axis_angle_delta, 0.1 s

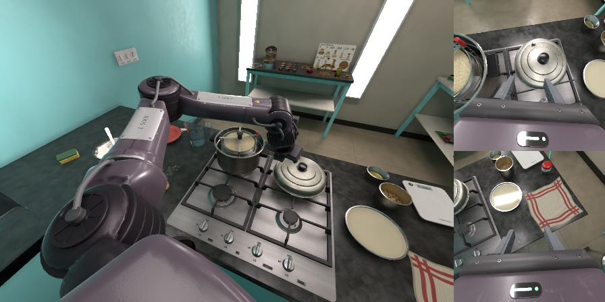R 452 -285 1163, 58 1 -82, 1 -100 0, 62. L 614 243 1107, 58 6 -81, 10 -100 0, 62. Base. Head 46 42. Camera 114 60 1566, 52 53 -67, 72 -70 0

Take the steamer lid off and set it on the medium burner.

left position: -4.0 1.8 2.1; rotation: 0.18 0.19 -0.97 2.0
base: 0.0 0.0 0.0
